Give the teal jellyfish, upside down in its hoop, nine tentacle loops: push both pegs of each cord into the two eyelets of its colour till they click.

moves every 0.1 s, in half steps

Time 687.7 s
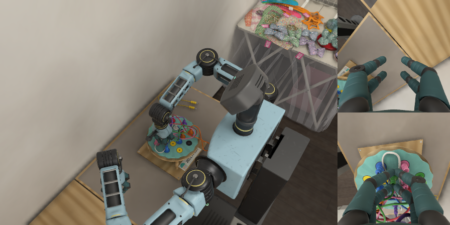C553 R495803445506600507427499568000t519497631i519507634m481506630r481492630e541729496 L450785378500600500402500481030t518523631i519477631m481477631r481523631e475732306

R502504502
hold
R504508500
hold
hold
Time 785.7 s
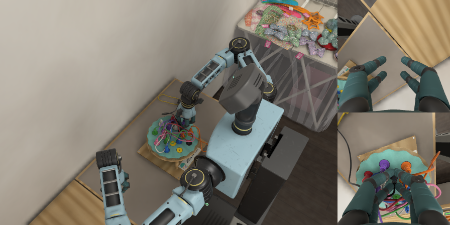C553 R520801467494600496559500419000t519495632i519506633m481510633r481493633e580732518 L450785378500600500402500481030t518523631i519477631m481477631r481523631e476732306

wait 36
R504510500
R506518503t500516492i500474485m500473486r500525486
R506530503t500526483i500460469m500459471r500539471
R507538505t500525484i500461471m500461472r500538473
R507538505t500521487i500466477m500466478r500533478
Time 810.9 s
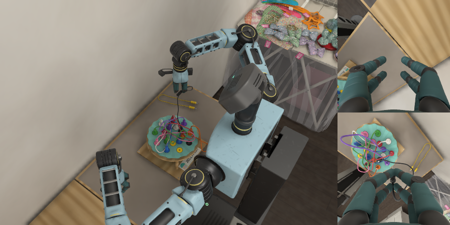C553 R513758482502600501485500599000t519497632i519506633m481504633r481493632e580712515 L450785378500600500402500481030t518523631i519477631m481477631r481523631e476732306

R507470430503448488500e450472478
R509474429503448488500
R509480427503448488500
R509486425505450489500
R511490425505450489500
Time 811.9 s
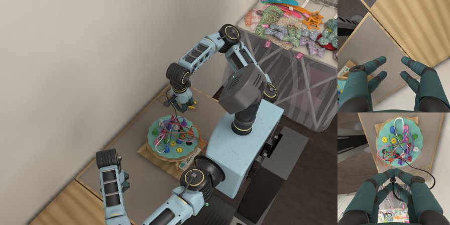C553 R516754454512598514425500566000t519497632i519506633m481504633r481493632e559705504 L450785378500600500402500481030t518523631i519477631m481477631r481523631e476732306

R518530434509450493500
R521538440509450495500
R523546446509450495500
R524554453509448495500
R523558461511448495500
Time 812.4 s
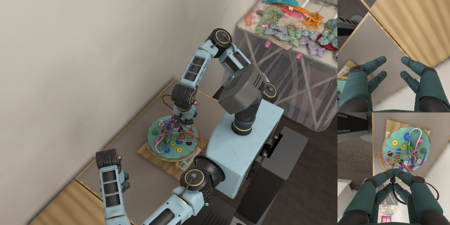C553 R519762443509596525407500537000t519497632i519506633m481504633r481493632e549705497 L450785378500600500402500481030t518523631i519477631m481477631r481523631e476732306

R524564469510448497500
R526570473510450497500
R527584477508458499500
R525594479506466499500
R522590485504478500500
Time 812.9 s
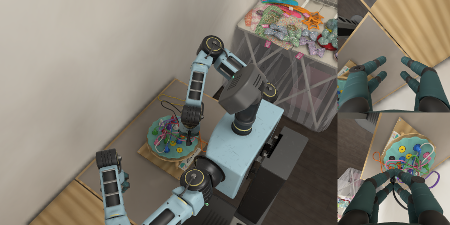C553 R522774438503594533400500509000t519497632i519506633m481504633r481493632e542710491 L450785378500600500402500481030t518523631i519477631m481477631r481523631e476732306

R518576488e476524479
R513550492
hold
hold
hold
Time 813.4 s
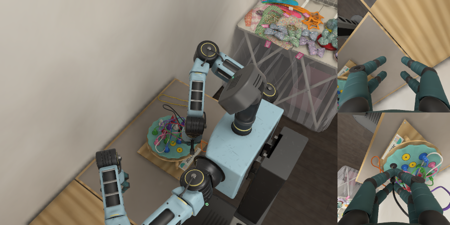C553 R525786436500594534400500502000t519497632i519506633m481504633r481493632e539713488 L450785378500600500402500481030t518523631i519477631m481477631r481523631e476732306

hold
hold
hold
hold
hold
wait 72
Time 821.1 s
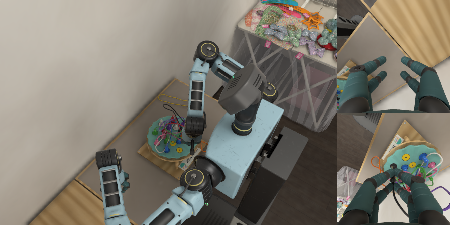C553 R525786436500594534400500502000t519497632i519506633m481504633r481493632e539713489 L450785378500600500402500481030t518523631i519477631m481477631r481523631e476732306

hold
hold
hold
R501516510502500500500
R499536522504500500500
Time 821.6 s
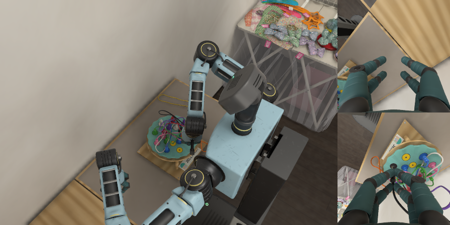C553 R524787436500594535400500502000t519497632i519506633m481504633r481493632e539713489 L450785378500600500402500481030t518523631i519477631m481477631r481523631e476732306

R498556536508500501500
R498564548510500499500
R500554550
R501540544
R502522531
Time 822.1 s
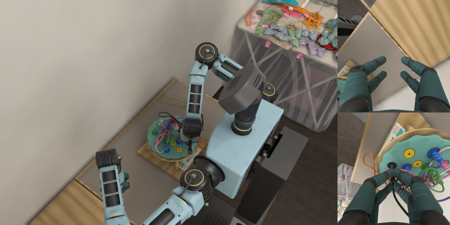C553 R524798445501592539400500502000t519497632i519506633m481504633r481493632e540717491 L450785378500600500402500481030t518523631i519477631m481477631r481523631e476732306

hold
hold
hold
hold
hold
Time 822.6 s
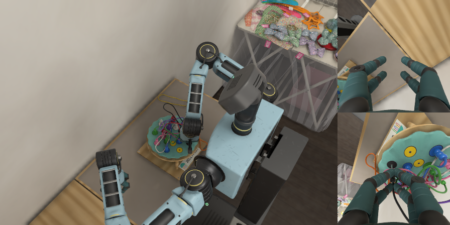C553 R524798446501592539400500502000t519497632i519506633m481504633r481493632e540717492 L450785378500600500402500481030t518523631i519477631m481477631r481523631e476732306

hold
hold
hold
hold
hold
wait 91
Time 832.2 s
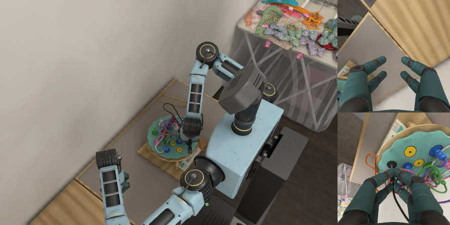C553 R524798446501592539400500502000t519497632i519506633m481504633r481493632e540717492 L450785378500600500402500481030t518523631i519477631m481477631r481523631e476732306

R503500490
R502500480
R502498470
R502500468
R501506476
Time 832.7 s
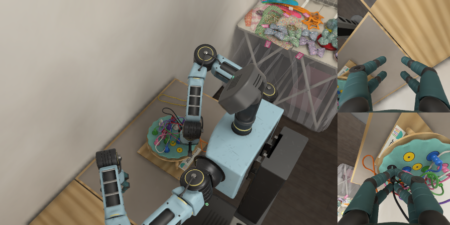C553 R523799442501592539400500502000t519497632i519506633m481504633r481493632e538718489 L450785378500600500402500481030t518523631i519477631m481477631r481523631e476732306

R502514486
R502514502
R504510515
R503504523
R505500527
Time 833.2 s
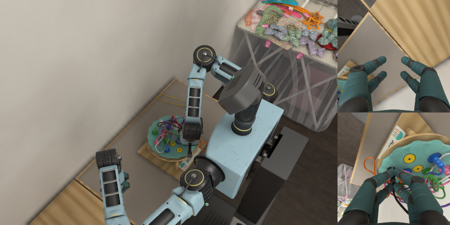C553 R523801443501592539400500502000t519497632i519506633m481504633r481493632e538719489 L450785378500600500402500481030t518523631i519477631m481477631r481523631e476732306

R503498527
R503498527
R503498523
R504498517
R503498510
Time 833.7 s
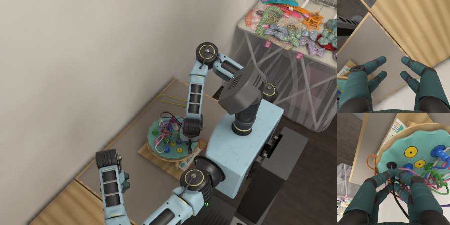C553 R524800447501592539400500502000t519497632i519506633m481504633r481493632e541718493 L450785378500600500402500481030t518523631i519477631m481477631r481523631e476732306

hold
hold
hold
hold
hold
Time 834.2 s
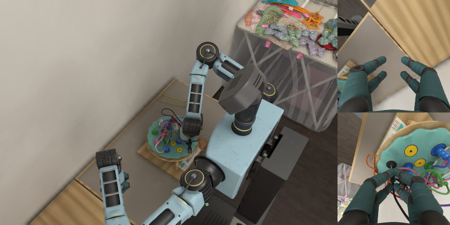C553 R523800447501592539400500502000t519497632i519506633m481504633r481493632e541718493 L450785378500600500402500481030t518523631i519477631m481477631r481523631e476732306

hold
R504500502
hold
hold
hold
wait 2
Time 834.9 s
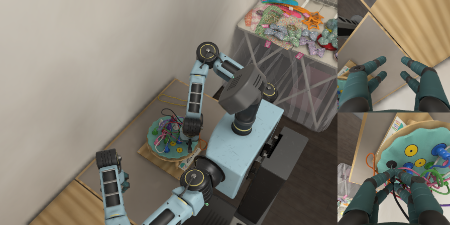C553 R524800447501592539400500502000t519497632i519506633m481504633r481493632e541718493 L450785378500600500402500481030t518523631i519477631m481477631r481523631e476732306

hold
hold
hold
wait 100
R502500502
R501502504
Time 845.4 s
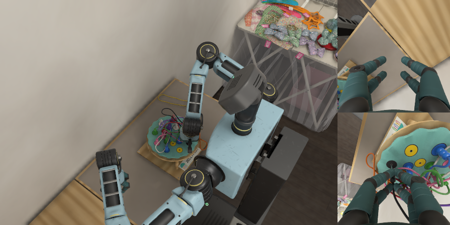C553 R524800447501592539400500502000t519497632i519506633m481504633r481493632e541718493 L450785378500600500402500481030t518523631i519477631m481477631r481523631e476732306

R501506506
R501510506
R502512502
R504510499
hold
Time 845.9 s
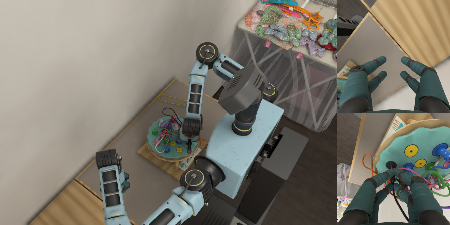C553 R523802448501592539400500502000t519497632i519506633m481504633r481493632e541718493 L450785378500600500402500481030t518523631i519477631m481477631r481523631e476732306

hold
hold
hold
hold
hold
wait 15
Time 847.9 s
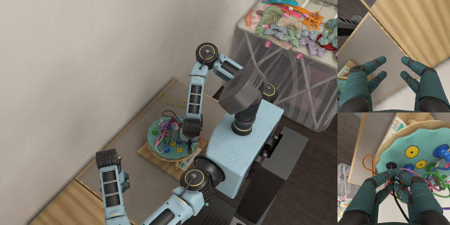C553 R523802448501592539400500502000t519497632i519506633m481504633r481493632e541719493 L450785378500600500402500481030t518523631i519477631m481477631r481523631e476732306

hold
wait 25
R505500493494500501500
R506500483486500502500t500519489i500469480m500471481r500528482
R509498475480500502500t500516491i500473484m500475485r500524486
R509498473476502501500t500514493i500476487m500478488r500521489
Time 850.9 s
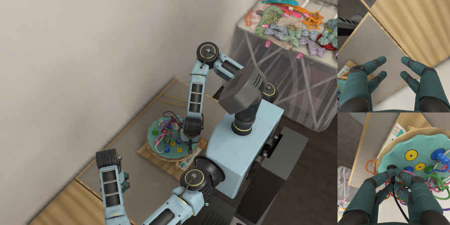C553 R524801445500594533400499502000t519496632i519506633m481504633r481493632e541719494 L450785378500600500402500481030t518523631i519477631m481477631r481523631e476732306

R509498479476500501500t500512494i500479489m500481489r500518490
R506500487476500501500t500511495i500480490m500482491r500517492
Ri500482491m500484491r500516492
R502502498488500501500t500510495m500485492r500515493
Rt500510496i500483492m500485493r500514494
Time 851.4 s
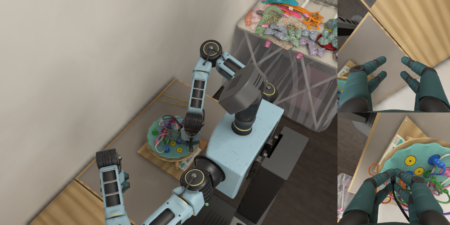C553 R524801443500598522400499502000t519496632i519506633m481504633r481493632e545720499 L450785378500600500402500481030t518523631i519477631m481477631r481523631e476732306

Ri500484492m500485493
Rt500509496i500484493m500486494r500513494
hold
Rm500487494r500513494
Ri500484493
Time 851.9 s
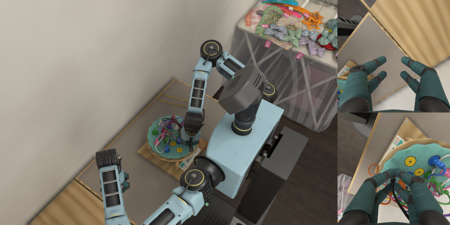C553 R524801443500598521400499502000t519496632i519507634m481504633r481493632e546720499 L450785378500600500402500481030t518523631i519477631m481477631r481523631e476732306

hold
hold
Ri500485493r500512495
hold
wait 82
Rt500507496i500487493m500489494r500511495
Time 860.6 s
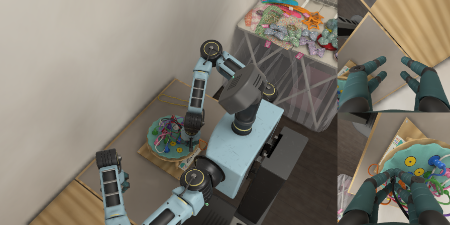C553 R524801443500598521400499502000t519496632i519507634m481504633r481493633e546720499 L450785378500600500402500481030t518523631i519477631m481477631r481523631e476732306

Rt500500498i500495496m500498497r500503497
R504496500t500492499i500505497m500507498r500495498
Rt500490499i500509498m500510499r500492499
Ri500508499m500509499
hold
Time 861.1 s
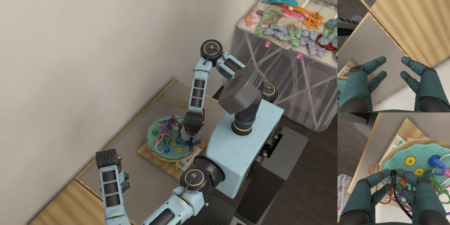C553 R525801443500598521400499502011t519486631i519514631m481513631r481486631e546720499 L450785378500600500402500481030t518523631i519477631m481477631r481523631e476732306

R502498500
hold
hold
hold
hold
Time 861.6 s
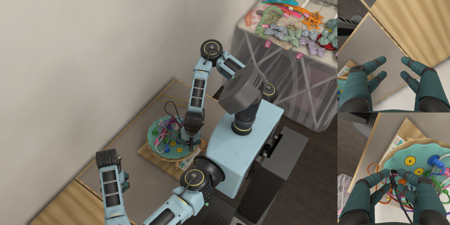C553 R524801443500598521400499502014t519485631i519515631m481515631r481485631e546720499 L450785378500600500402500481030t518523631i519477631m481477631r481523631e476732306

hold
hold
hold
hold
hold
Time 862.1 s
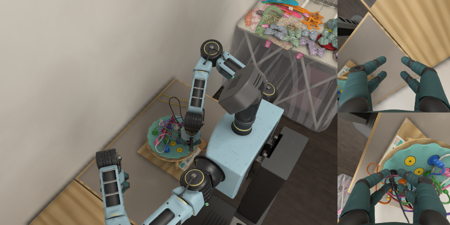C553 R524801443500598521400499502014t519485631i519515631m481515631r481485631e546720499 L450785378500600500402500481030t518523631i519477631m481477631r481523631e476732306

hold
hold
hold
hold
hold
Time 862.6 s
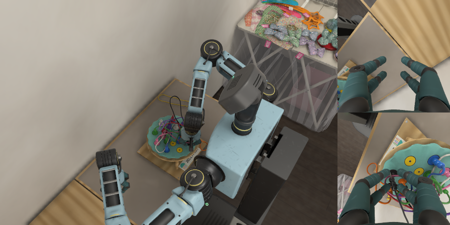C553 R524801443500598521400499502014t519485631i519515631m481515631r481485631e546720499 L450785378500600500402500481030t518523631i519477631m481477631r481523631e476732306

hold
R504498500498500500500
R503496504490494499500
R503494510480490498500
R502492514470484496500
R502490518466482498500
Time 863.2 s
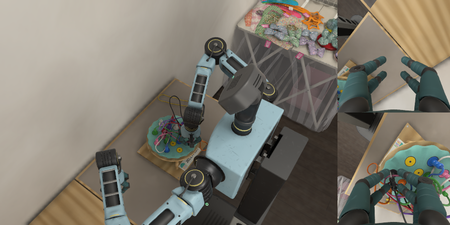C553 R524800443500599513400501498014t519485631i519515631m481515631r481485631e551721504 L450785378500600500402500481030t518523631i519477631m481477631r481523631e476732306

R502490518464480498500
R502490518464480498500
R502490518464482498500
R500492518466482498500
R500494514
